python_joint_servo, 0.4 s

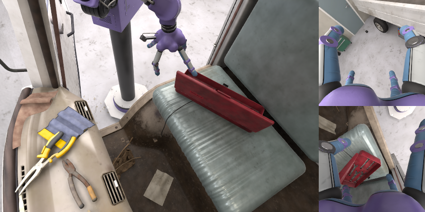R joints 1 147 125 -56 61 119, 458 -340 162, 16 4 -99, 39 92 10, 159, tips 0 -89 179, 144 0 159, 0 89 179, -144 0 159. L joints 52 95 103 -147 114 -87, 472 685 491, 73 42 -54, 58 -80 15, 195, tips 0 110 179, 110 0 179, 0 -110 179, -110 0 179. Camera 580 -965 817, -11 49 -86, 93 35 8
right.servo_j([0.011, 2.558, 2.186, -0.985, 1.068, 2.074])
right.gripper.move(0.159)
right.move_thumb(0.000, -0.089, 0.179)
right.move_index(0.144, 0.000, 0.159)
right.move_middle(0.000, 0.089, 0.179)
right.move_ring(-0.144, 0.000, 0.159)
left.servo_j([0.912, 1.666, 1.795, -2.561, 1.993, -1.524])
left.gripper.move(0.195)
left.move_thumb(0.000, 0.110, 0.179)
left.move_index(0.110, 0.000, 0.179)
left.move_middle(0.000, -0.110, 0.179)
left.move_ring(-0.110, 0.000, 0.179)

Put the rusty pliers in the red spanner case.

right.servo_j([-0.049, 2.561, 2.111, -0.728, 1.103, 2.097])
right.move_thumb(0.000, -0.090, 0.179)
right.move_index(0.146, 0.000, 0.157)
right.move_middle(0.000, 0.090, 0.179)
right.move_ring(-0.147, 0.000, 0.156)
left.servo_j([0.912, 1.666, 1.795, -2.560, 1.992, -1.524])
